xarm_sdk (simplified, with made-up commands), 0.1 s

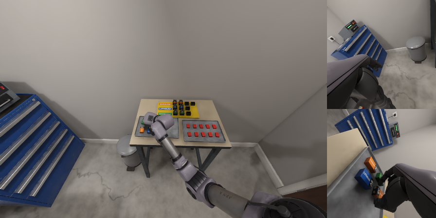R 656 -318 29, 42 -40 -81, 80 59 12, 20, tips 14 22 124, 23 70 126, 5 43 74, -11 40 66, -27 38 59. L 414 302 -9, 0 0 -100, -100 0 0, 96, tips 15 12 123, 26 -105 124, 5 -106 125, -16 -106 122, -40 -102 103. Base. Head -41 45. Camera 221 -54 655, 53 -47 -70, -66 -75 0
right.set_servo_cartesian([656.0, -317.9, 28.9, 171.3, 34.6, 121.6])
right.set_gripper_position(173)
right.move_thumb(14.5, 22.2, 123.9)
right.move_index(22.6, 70.2, 125.6)
right.move_middle(5.0, 43.2, 73.8)
right.move_ring(-11.3, 40.3, 66.3)
right.move_little(-27.1, 37.7, 59.2)
left.set_servo_cartesian([413.7, 301.9, -8.6, 180.0, 0.0, -90.0])
left.set_gripper_position(850)
left.move_thumb(15.0, 12.0, 123.1)
left.move_index(25.9, -105.4, 124.4)
left.move_middle(5.0, -106.2, 125.3)
left.move_ring(-16.1, -106.3, 121.7)
left.move_little(-39.7, -102.0, 103.2)
base.move(0.0, 0.0, 0.0)
head.move(-41.4, 44.8)

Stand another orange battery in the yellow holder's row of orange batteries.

right.set_servo_cartesian([656.0, -317.1, 21.6, 169.4, 40.9, 120.4])
right.set_gripper_position(172)
right.move_thumb(14.1, 21.9, 123.9)
right.move_index(22.7, 69.1, 125.6)
right.move_middle(5.0, 43.2, 74.0)
right.move_ring(-11.5, 40.0, 65.5)
right.move_little(-27.1, 37.7, 59.3)
left.set_servo_cartesian([414.2, 301.5, -8.5, 180.0, 0.0, -90.0])
base.move(0.0, -0.2, 0.0)
